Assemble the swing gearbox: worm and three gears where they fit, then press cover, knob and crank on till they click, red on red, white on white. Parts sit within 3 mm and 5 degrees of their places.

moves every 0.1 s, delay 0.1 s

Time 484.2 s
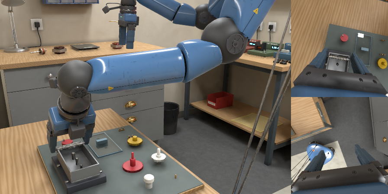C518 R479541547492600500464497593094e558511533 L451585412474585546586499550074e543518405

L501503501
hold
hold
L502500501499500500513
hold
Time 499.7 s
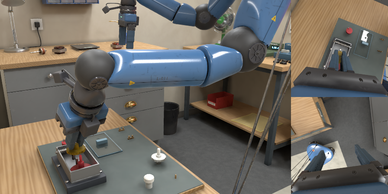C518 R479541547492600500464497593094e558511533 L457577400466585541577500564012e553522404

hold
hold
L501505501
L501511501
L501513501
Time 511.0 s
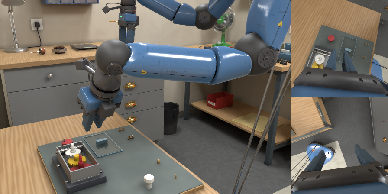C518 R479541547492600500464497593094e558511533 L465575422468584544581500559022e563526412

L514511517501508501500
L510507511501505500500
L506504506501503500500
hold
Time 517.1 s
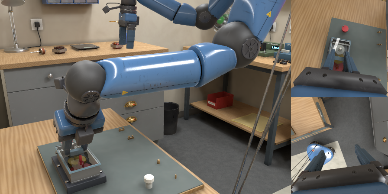C518 R479541547492600500464497593094e558511533 L457580401472583549587500550030e548520402

L501506501
L501510501
L501514501
L502518501499500500500
L501518502
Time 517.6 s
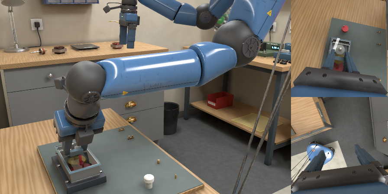C518 R480541548491600499464497593094e558511533 L457580400471582549587500550030e548519401

hold
hold
L501508502
R497502499 L501500502
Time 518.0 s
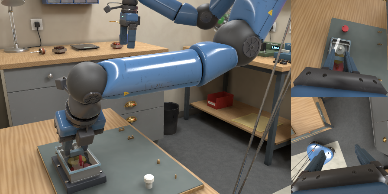C518 R480541548491600499464497593094e558511533 L457580400471582549587501550030e548520401

L501498502
hold
hold
hold
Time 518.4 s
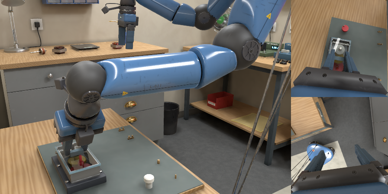C518 R478541547492600500464497593094e558511533 L457580400472583548587500550030e549520402

hold
hold
L501498501500500500513
hold
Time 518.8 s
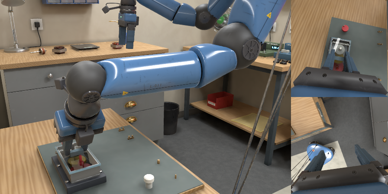C518 R479541547492600500464497593094e558511533 L457580400472583548587500550030e549520402

hold
hold
hold
hold
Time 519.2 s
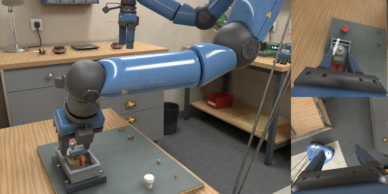C518 R479541547492600500464497593094e558511533 L457580401472583548587500550043e549520402

L502500501
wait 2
L505494500
L509489498500499500500
L516487494500497500500
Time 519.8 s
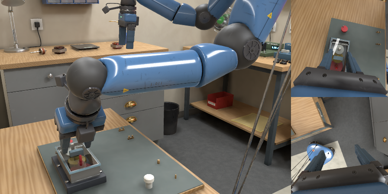C518 R479541547492600500464497593094e558511533 L458578400472583548586500550043e550520402

L525488491500495500500
L533491488499493500500
L540495485499492499500
L544502483500491499500
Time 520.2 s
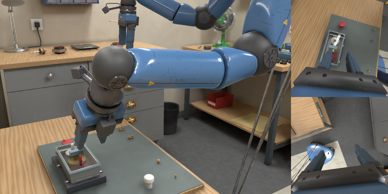C518 R479541547492600500464497593094e558511533 L472573394467584544581500559043e564526405

L547508482500490499500
L548510481499490499500
L546510482499491499500
L541510484499492500500
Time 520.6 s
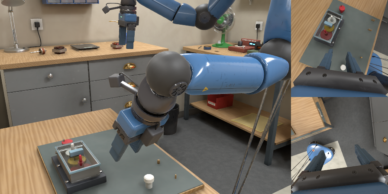C518 R479541547492600500464497593094e558511533 L490576387463584539572500569043e577529410

L534508487499493500500
L524506491499495499500
L516504494500497499500
L508502497
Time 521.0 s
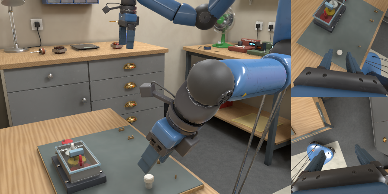C518 R479541547492600500464497593094e558511533 L504579381459585535565500576043e587530417

L503501500
hold
hold
hold
L499503502
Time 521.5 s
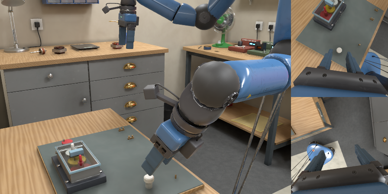C518 R479541547492600500464497593094e558511533 L505580381460585535565500576043e587530417

L497508504
L495513506
L494516507
L493516507499499500500
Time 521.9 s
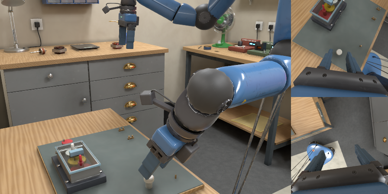C518 R479541547492600500464497593094e558511533 L502585383460585535565500576043e587530416

L494515508
L496512506
L498508504
L499504502
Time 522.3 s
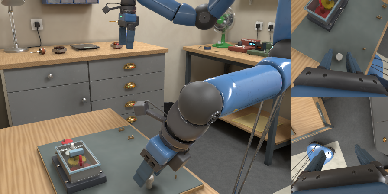C518 R479541547492600500464497593094e558511533 L499590385460585534564500577043e586530416

hold
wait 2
L502500501
hold
hold
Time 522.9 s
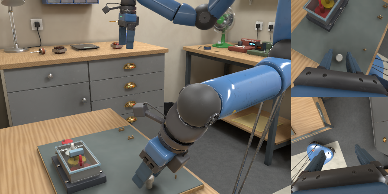C518 R479541547492600500464497593094e558511533 L499590385460585534564500577043e586530416

hold
L501500501500500500460
L501500501500500500460
L501500501500500500460
hold
L501500501500500501462
hold
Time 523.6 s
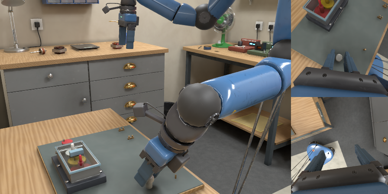C518 R479541547492600500464497593094e558511533 L499590386460585534564500577021e586530416

L501500500500500500500
hold
hold
hold
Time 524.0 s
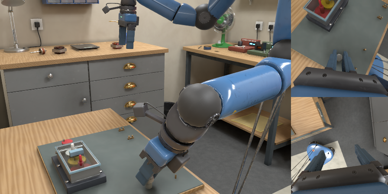C518 R479541547492600500464497593094e558511533 L499590385459585534564500577020e586530416

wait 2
L501495502
L499489502
L495483504
L489478507
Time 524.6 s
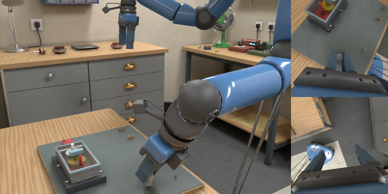C518 R479541547492600500464497593094e558511533 L499588386459585534564500577020e586530416

L481476510
L474477513
L467480516
L462485518
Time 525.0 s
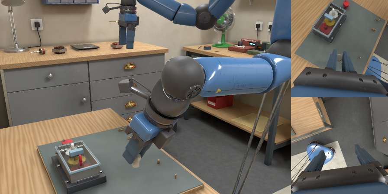C518 R479541547492600500464497593094e558511533 L490578390459585534564500577020e583529414

L459489519
L458492520
L459495520
L461497519
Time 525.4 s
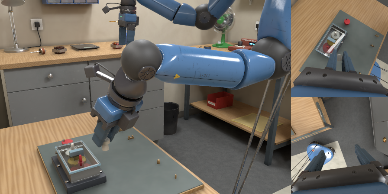C518 R479541547492600500464497593094e558511533 L470572399460585534564500577020e567527409

L466499517
L473500514
L482501509
L489502506
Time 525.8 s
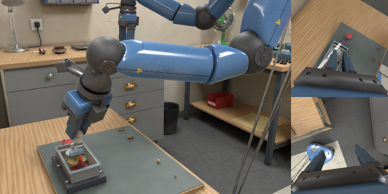C518 R479541547492600500464497593094e558511533 L456572405460585534564500577020e558524408

L496501503
hold
hold
L502500501
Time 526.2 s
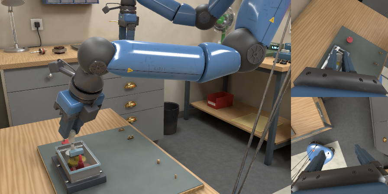C518 R479541547492600500464497593094e558511533 L453573406459585534564500577020e555523408

hold
hold
L501506501
L502511501
L502511500
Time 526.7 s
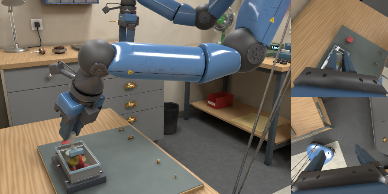C518 R479541547492600500464497593094e558511533 L453575406460585534564500577020e555523408

L501509500
hold
hold
hold
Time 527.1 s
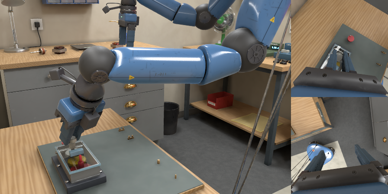C518 R479541547492600500464497593094e558511533 L453577406459585534564500577020e555523408

hold
L502507501
L502511501
L502515501
L501517501
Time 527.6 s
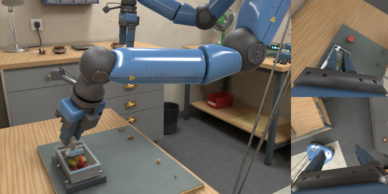C518 R479541547492600500464497593094e558511533 L453577406459584534564500577020e555523408

L501518501
hold
hold
L502508501
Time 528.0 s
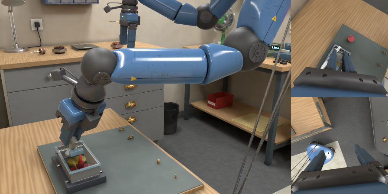C518 R480541548491600499464497593094e558511533 L453577406458584534564501577020e555523408

L502500501
L501498501
hold
hold
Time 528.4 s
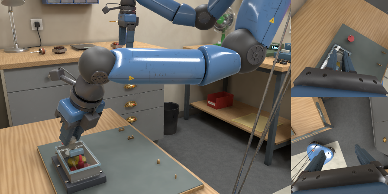C518 R478542547492600500464497593094e558511533 L453577406460585534564499577020e555523408

hold
hold
hold
L502498501500500500516
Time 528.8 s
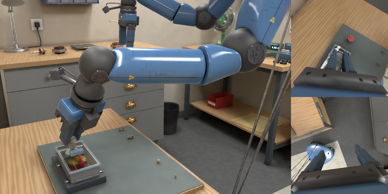C518 R479541547492600500464497593094e558511533 L453577406459585534564500577020e555523408

hold
hold
hold
hold
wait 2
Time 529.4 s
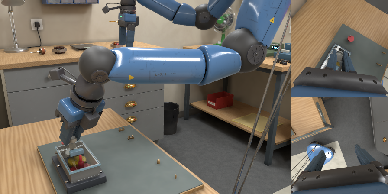C518 R479541547492600500464497593094e558511533 L453577406459585534564500577020e555523408

hold
hold
hold
hold
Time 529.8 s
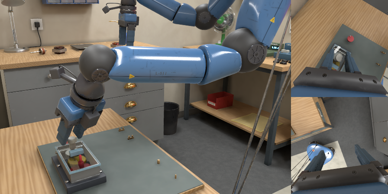C518 R479541547492600500464497593094e558511533 L453576406459585534564500577036e555523408

hold
hold
hold
L500497504500500500516
L499494508499500499500
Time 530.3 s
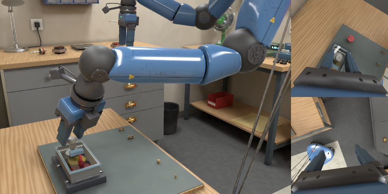C518 R479541547492600500464497593094e558511533 L453576406459585534564500577036e555523408

L497495514498500498500
L495498520498500497500
L493502525497500496500
L492506529496500496500
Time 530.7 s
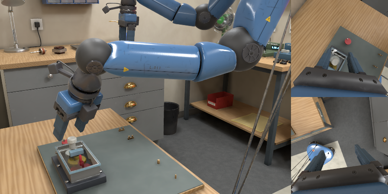C518 R479541547492600500464497593094e558511533 L451575413463587532564500577052e552522411

L492509528496500496500
L494511524497500497500
L496509517498500498500
L498506511499500498500
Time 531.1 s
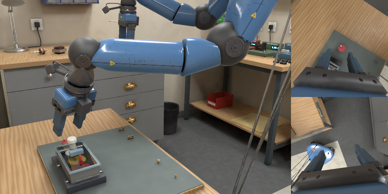C518 R479541547492600500464497593094e558511533 L447579424468591527564500577052e546520414

L500502506
hold
L502500501
hold
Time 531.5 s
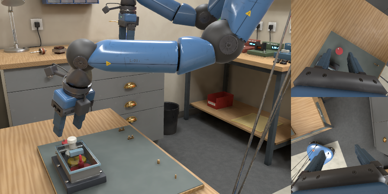C518 R479541547492600500464497593094e558511533 L446580426469591526564500577052e545519415

hold
L500504502
L499508503
L497512504
L496516505
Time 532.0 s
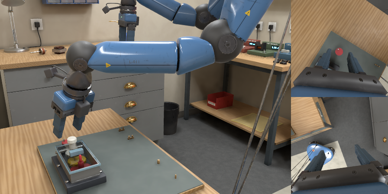C518 R479541547492600500464497593094e558511533 L445583427469591526564499577052e544519415

L495517506
L496516506499500501500
L498512504
L499507502
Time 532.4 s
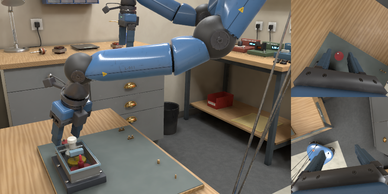C518 R479541547492600500464497593094e558511533 L443589429469591526564500577052e540517416

L500503502500500500500
hold
hold
hold
hold
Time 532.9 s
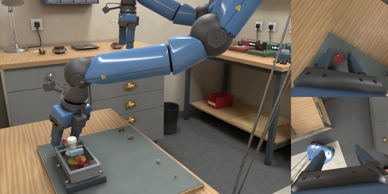C518 R479541547492600500464497593094e558511533 L442591430469591526564500577052e539516416

L502500500500500500460
L502500500500500500460
L502499501500500500460
hold
L501500501500500500460
L501500501500500500469
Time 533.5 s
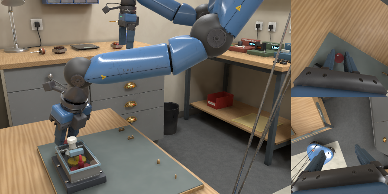C518 R479541547492600500464497593094e558511533 L442591429469591526564500577028e539516416

hold
hold
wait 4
L502495500
L502489499
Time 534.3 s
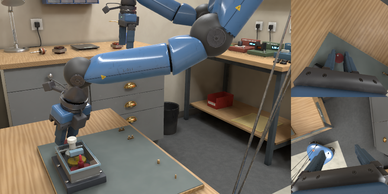C518 R479541547492600500464497593094e558511533 L442591430469591526564500577028e539516416

L503481497500499500500
L505475495500498500500
L507470489500497500500
L510468483500497500500
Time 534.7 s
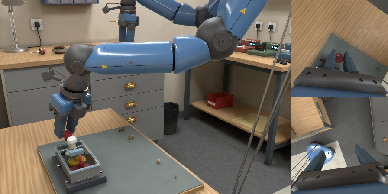C518 R479541547492600500464497593094e558511533 L443582427468591525563500578028e542518416

L513472476500497500500
L516478470500496500500
L518484465500495500500
L519491463500495500500
